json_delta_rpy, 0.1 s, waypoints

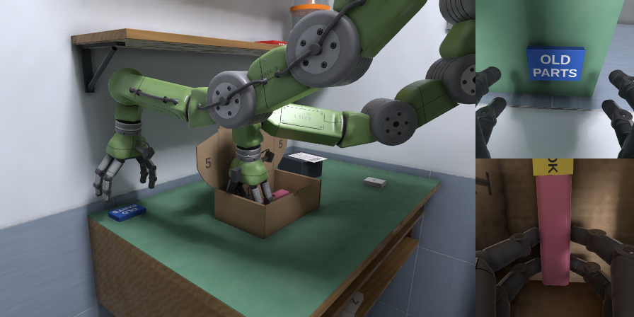R 455 76 25, 10 -16 -98, -99 -1 -10, 24, tips 18 -19 146, 18 21 146, -18 21 146, -18 -19 146. L 698 271 76, 19 1 -98, -5 100 0, 110, tips 18 63 147, 18 -63 147, -18 -63 147, -18 63 147. Base. Camera -45 675 366, 65 -72 -26, -74 -67 1

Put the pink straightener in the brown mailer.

{"right": {"position": {"x": 0.2, "y": -1.1, "z": -1.3}, "rotation": {"roll": -0.1, "pitch": -0.1, "yaw": 0.1}, "grip": 0.08, "thumb": {"thumb_x": 0.0, "thumb_y": 18.8, "thumb_z": -8.7}, "index": {"index_x": 0.0, "index_y": -27.7, "index_z": -12.9}, "middle": {"middle_x": 0.0, "middle_y": -27.7, "middle_z": -12.2}, "ring": {"ring_x": 0.0, "ring_y": 28.4, "ring_z": -12.8}}, "left": {"position": {"x": -0.2, "y": -0.8, "z": 0.6}, "rotation": {"roll": 0.0, "pitch": -0.1, "yaw": 0.0}, "thumb": {"thumb_x": 0.1, "thumb_y": -1.0, "thumb_z": -0.1}, "index": {"index_x": 0.0, "index_y": -0.8, "index_z": 0.1}, "middle": {"middle_x": 0.0, "middle_y": 0.1, "middle_z": 0.0}, "ring": {"ring_x": 0.0, "ring_y": -0.7, "ring_z": -0.2}}, "base": {"forward": 0.2, "left": -0.3, "turn_left": -0.1}}
